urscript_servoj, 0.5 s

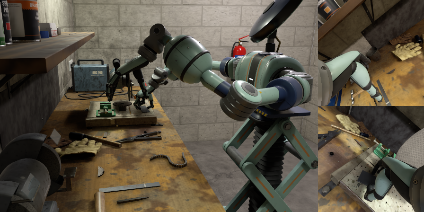R joints 84 78 -88 108 71 -52 26, 544 -390 925, 0 0 -100, 98 19 0, 22, tips 17 21 107, 18 71 108, 6 45 63, -10 43 57. L joints 89 36 -53 84 58 -97 35, 658 238 1152, 0 0 -100, -100 0 0, 96, tips 15 12 123, 21 -106 124, 4 -106 125, -13 -107 122. Torso joints 370. Camera 708 1219 1380, -15 -95 -26, -99 15 0
servoj([1.4622, 1.3543, -1.5415, 1.8924, 1.2469, -0.8990, 0.4544]) # right
rq_move(197) # right
set_thumb([0.017, 0.021, 0.107]) # right
set_index([0.018, 0.071, 0.108]) # right
set_middle([0.006, 0.045, 0.063]) # right
set_ring([-0.010, 0.043, 0.057]) # right
servoj([1.5567, 0.6347, -0.9315, 1.4585, 1.0206, -1.6861, 0.6167]) # left
rq_move(0) # left
set_thumb([0.015, 0.012, 0.123]) # left
set_index([0.021, -0.106, 0.124]) # left
set_middle([0.004, -0.106, 0.125]) # left
set_ring([-0.013, -0.107, 0.122]) # left
set_torso([0.370])

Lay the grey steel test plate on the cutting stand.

servoj([1.4196, 1.3433, -1.5558, 1.8765, 1.2123, -0.8511, 0.4694]) # right
rq_move(237) # right
set_thumb([0.018, 0.035, 0.102]) # right
set_index([0.020, 0.057, 0.102]) # right
servoj([1.5574, 0.6293, -0.9341, 1.4488, 1.0184, -1.6833, 0.6133]) # left
